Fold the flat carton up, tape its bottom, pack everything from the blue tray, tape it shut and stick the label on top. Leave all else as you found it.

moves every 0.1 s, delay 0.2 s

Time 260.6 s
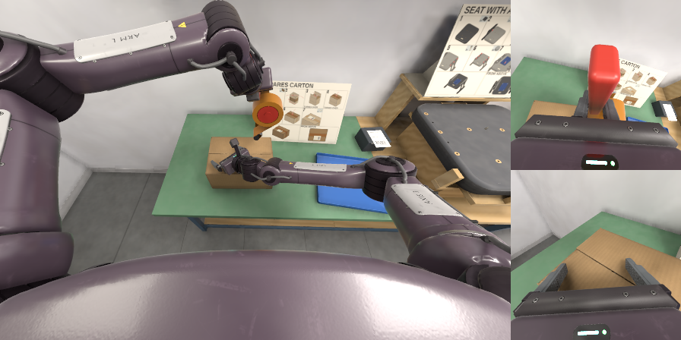C557 R466647362445550567576499564110e577588297 L504582379512563576598483499022e421534305 E500557

L560508495500501506500
L547526489500500505500
L530544484500500504500
L511552483
L496553483
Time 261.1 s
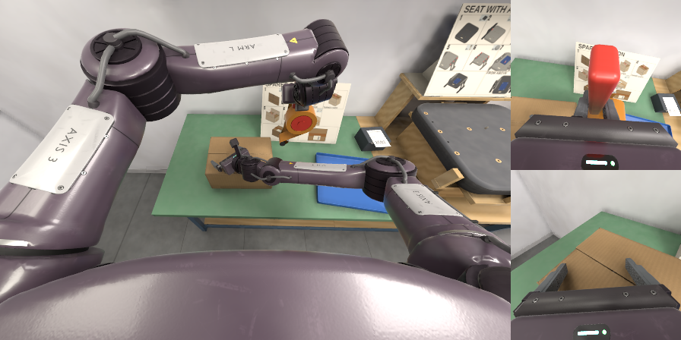C557 R466647362445550566576499565110e576588297 L535591375504564577600495499022e458534307 E500557

L491543486
L493530489
L497514493
L499504496
L499499499500500500500
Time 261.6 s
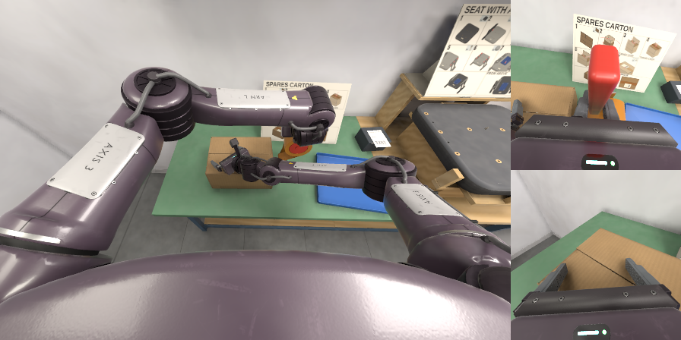C557 R466647362445550566576499565110e577588297 L535614368504564577600496499022e462546308 E500557

hold
L495498499
L482498499
L471498500500500500500
L477498500
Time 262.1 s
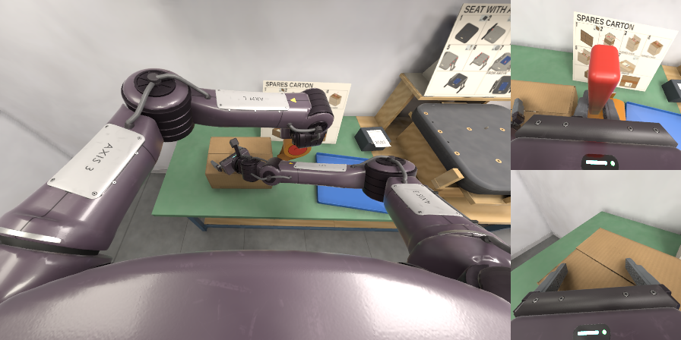C557 R466647362445550566576499565110e576588297 L534615368504564577600496499022e461546308 E500557

L491497499
L497491500
L498484499
L498480499
L496480499e503488499
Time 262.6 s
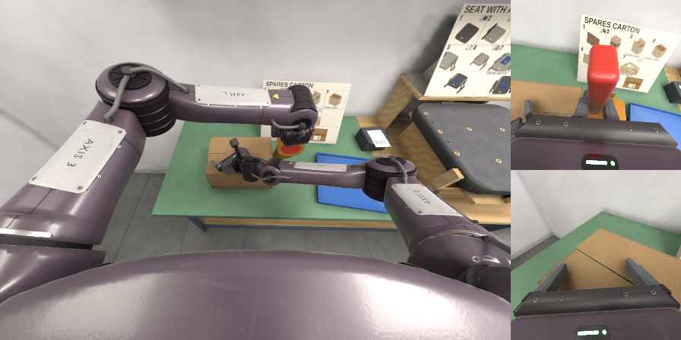C557 R466647362445550566576499565110e576588297 L527612368505564576600494499022e453545310 E500557

L495482499500500501500
R501510498500500496460 L494483500501500500500
R501510498500500496460 L494486500501500500500
R501510498500500496460 L494490500500500500500
R502510497 L493494499500500498500
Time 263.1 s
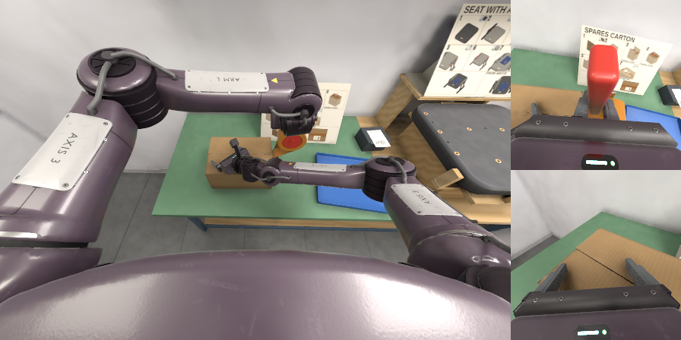C557 R466647362445550567577499564110e576588297 L526603368506564577600493499022e451540310 E500557

R502510496499499496460 L491495499500500496500
R502510494499499496460 L486496499500500496500
R501510492499500496460 L479497500500500495500
R501510490499500496460 L466500500500500491500
R501511490500499496460 L452503500500500488500
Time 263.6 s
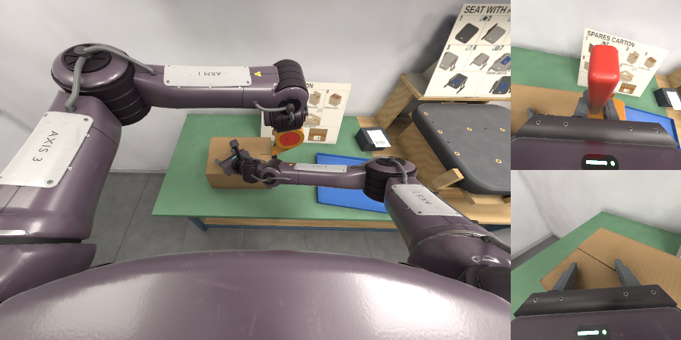C557 R466647360445550567576499564070e577588297 L522600368510563577599486499022e444539310 E500557

R501511491e499499501 L440506500500500486500
R501511491 L434508500499500484500
R502511491499500495460 L431511500499500483500e418513452
R503511490499500496460 L430512500499500484500
R504511490499500496470 L429514500500500484500
